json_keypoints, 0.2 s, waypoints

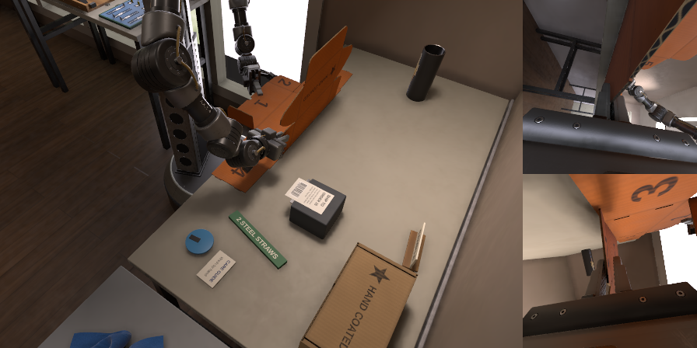R 372 -378 84, 41 82 -39, -90 44 -1, 13. L 238 -78 2, 44 -90 0, 0 0 100, 3. Base. Camera 463 -1210 884, -12 64 -76, 98 20 1
{"right": {"points": [322.2, -476.8, 129.9, 386.7, -385.1, 83.8, 357.0, -370.4, 83.5]}, "left": {"points": [185.2, 29.4, 1.4, 238.1, -78.2, 13.0, 238.1, -78.3, -9.7]}, "base": [0.0, 0.0, 0.000]}

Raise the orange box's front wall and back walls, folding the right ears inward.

{"right": {"points": [324.0, -472.8, 137.1, 386.3, -385.5, 80.8, 356.7, -370.7, 80.8]}, "left": {"points": [185.1, 29.4, 1.6, 238.6, -78.0, 12.1, 238.7, -78.0, -8.3]}}
